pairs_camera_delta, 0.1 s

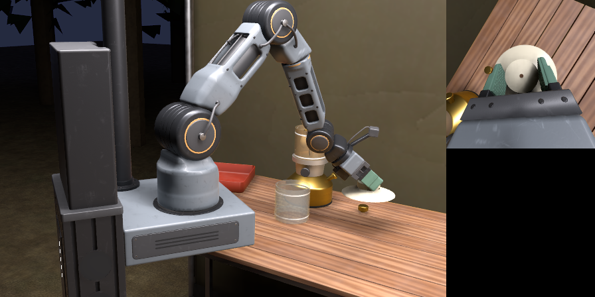R 395 83 1393, 75 62 23, 9 24 -97, 58. Base. Camera 588, 1 -97 -26

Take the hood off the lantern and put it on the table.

position x=+5 y=+54 z=+1 rotation rx=+0.0 ry=+2.9 rz=+0.8 grip=-10
